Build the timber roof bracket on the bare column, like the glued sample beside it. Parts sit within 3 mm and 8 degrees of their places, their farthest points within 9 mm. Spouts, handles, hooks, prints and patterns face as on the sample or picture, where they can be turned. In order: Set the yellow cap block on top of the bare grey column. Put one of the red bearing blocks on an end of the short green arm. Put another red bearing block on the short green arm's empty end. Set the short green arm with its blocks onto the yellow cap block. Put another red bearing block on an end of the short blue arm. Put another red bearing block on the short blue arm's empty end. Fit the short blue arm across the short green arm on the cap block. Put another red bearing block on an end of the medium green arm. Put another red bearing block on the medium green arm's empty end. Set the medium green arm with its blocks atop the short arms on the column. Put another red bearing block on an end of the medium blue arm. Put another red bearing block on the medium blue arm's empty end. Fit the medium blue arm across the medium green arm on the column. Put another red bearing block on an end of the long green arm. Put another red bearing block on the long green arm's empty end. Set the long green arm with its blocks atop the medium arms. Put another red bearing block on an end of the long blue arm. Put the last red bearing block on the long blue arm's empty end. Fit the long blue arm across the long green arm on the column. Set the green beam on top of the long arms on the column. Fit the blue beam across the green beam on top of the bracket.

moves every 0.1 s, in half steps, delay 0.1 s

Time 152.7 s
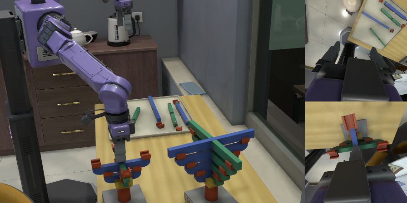C523 R472652499500600499525499403000e420571560 L465596710500600500540500409094e405533768

R500522498
R502526500
R502530498
R502524498502498502500
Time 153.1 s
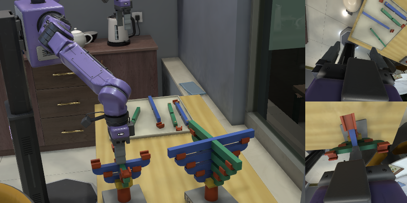C523 R472653499501600499525499403000e421572560 L465596711500600500540500409094e405532768

R502516498
R502508500
R502500502
R500498502
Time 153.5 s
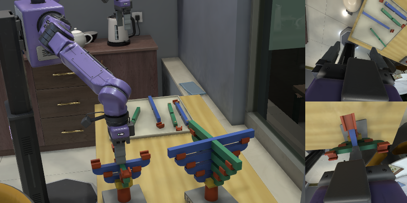C523 R472653499501600499525499403000e421572560 L465596711500600500540500409094e405533768

R500498502
hold
hold
hold
hold
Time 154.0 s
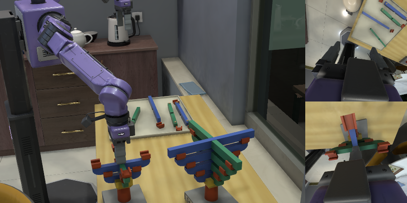C523 R472653499500600499526500403000e420572560 L465596710500600500540500409094e405533768

hold
hold
R500502502
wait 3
R501480504500498500535
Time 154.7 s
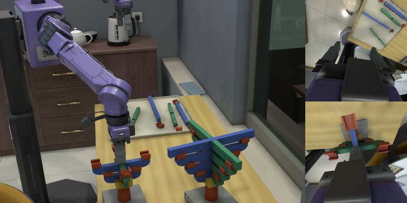C523 R472653499500600499526499403000e420571560 L465596710500600500540500409094e405533768

R504460513500496500500
R510444543500484500500
R516442574500472500500e451440502
R523458602500460500500e450436506
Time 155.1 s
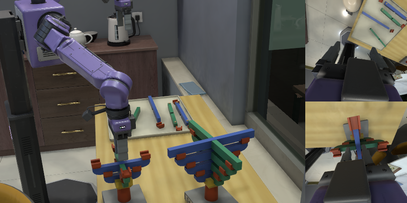C523 R473648502500600500530500405035e417568560 L465596710500600500540500409094e405533768

R526474617500454500500e456448506
R528494624502450500500
R530506624502450500500
R530516624502450500500
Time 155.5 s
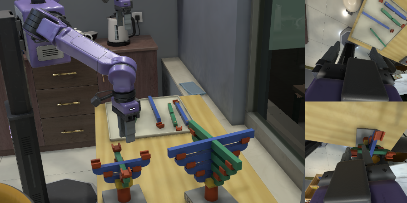C523 R477644520500600499552499415035e410560561 L465596710500600500540500409094e405532768

R528520626502450500500
R528522626502450500500
R528524626502450500500
R528528626500452500500
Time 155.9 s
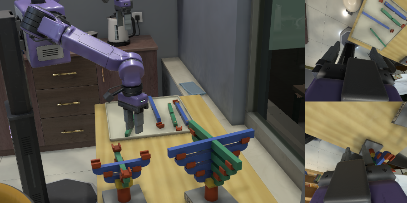C523 R482647540500600499574500432035e408558561 L465596710500600500540500409094e405532768

R528532626500452500500
R528534624500452500500
R528534624502450500500
R528536624502450498500
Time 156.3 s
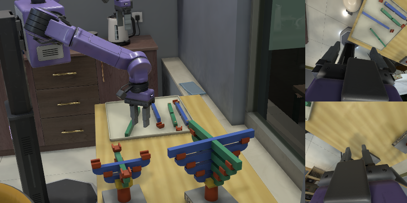C523 R486652560500600499589500454035e410559561 L465596710500600500540500409094e405532768

R528538624502450498500
R526540624500452500500
R528540624500452500500
R528542624500452500500
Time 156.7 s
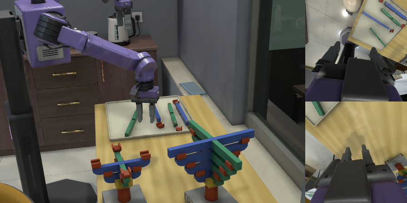C523 R491658579500600499598500480035e417564560 L465596710500600500540500409094e405532768

R528544624502450500500
R528546624502450500500
R528546624500450498500
R528548624500452498500
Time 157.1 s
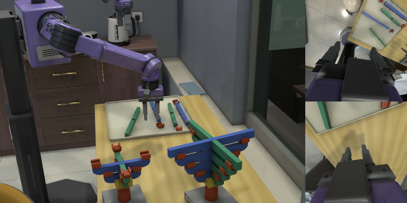C523 R495665599500600500600500507035e428572562 L465596710500600500540500409094e405532768

R528550626500452498500
R528556624500452500500
R527558622500452500500
R524556607500458500500e561572551
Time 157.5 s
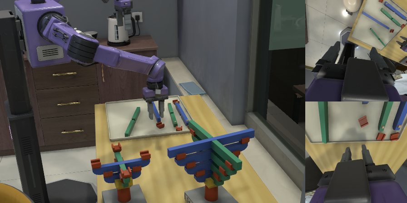C523 R500673618500600500594500533035e440583567 L465596710500600500540500409094e405532768

R519550589500464498500e551560549
R512540562500476498500e532546535
R507530538500484498500
R504518519
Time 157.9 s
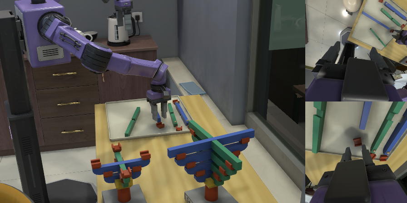C523 R503681632500600500586500550035e449593575 L465596710500600500540500409094e405533768

hold
hold
hold
hold
R500514500
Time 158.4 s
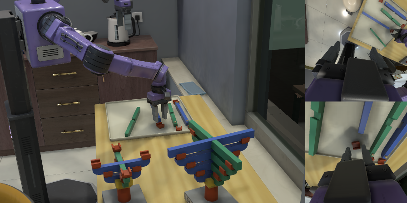C523 R504683634501600500585500552035e451595577 L465596710500600500540500409094e405533768

R500528500502500500500
R500540500
R500544500
R500536500
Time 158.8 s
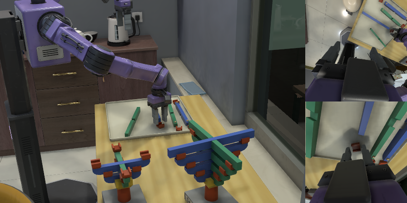C523 R504687634500600500585500552035e451596578 L465596710500600500540500409094e405533768

R500526500
hold
hold
hold
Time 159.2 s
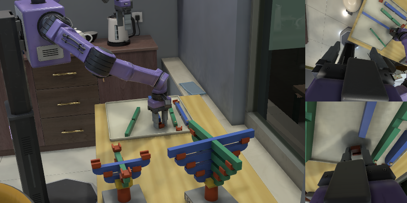C523 R504691634500600501585499552035e452598579 L465596710500600500540500409094e405533768

hold
R498500500500500500465
hold
hold
hold
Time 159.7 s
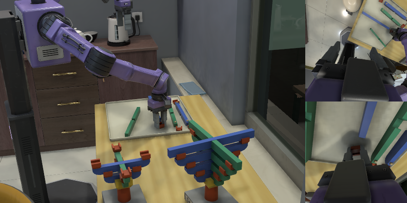C523 R504691633500600501585499552026e452598579 L465596710500600500540500409094e405533768

R500498502
R501484504500498500500
R502468509500496500500
R507446524500486500500
R512434543500474500500
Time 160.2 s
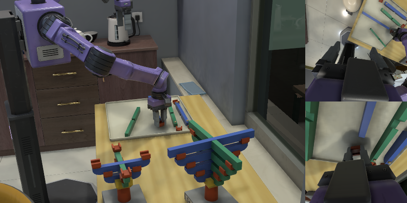C523 R504689634500600501584499553026e452597579 L465596710500600500540500409094e405533768

R514432562500462500500
R518440575500454500500e530510534
R521454582500450500500e532522543
R522464584500448500500
